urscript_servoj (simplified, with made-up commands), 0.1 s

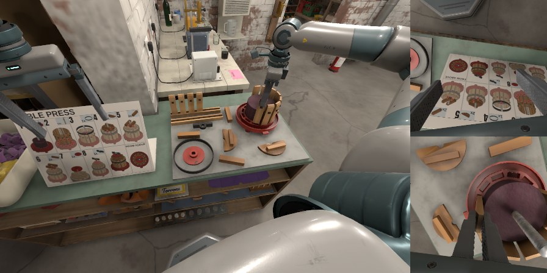R joints 122 75 -121 108 -82 88 -13, 506 -504 192, 0 0 -100, 69 -72 0, 11. L joints 112 35 -88 111 -68 97 -103, 520 143 334, 0 0 -100, 0 100 0, 128. Torso joints 668. Base. Camera 124 -36 609, 58 -28 -76, -44 -90 0
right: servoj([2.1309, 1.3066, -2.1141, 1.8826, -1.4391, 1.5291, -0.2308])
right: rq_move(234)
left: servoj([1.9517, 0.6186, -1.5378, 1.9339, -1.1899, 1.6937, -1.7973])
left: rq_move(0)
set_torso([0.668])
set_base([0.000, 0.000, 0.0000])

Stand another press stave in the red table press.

right: servoj([2.1193, 1.3062, -2.1166, 1.8836, -1.4456, 1.5159, -0.2297])
right: rq_move(255)
set_base([0.000, 0.000, -0.0002])
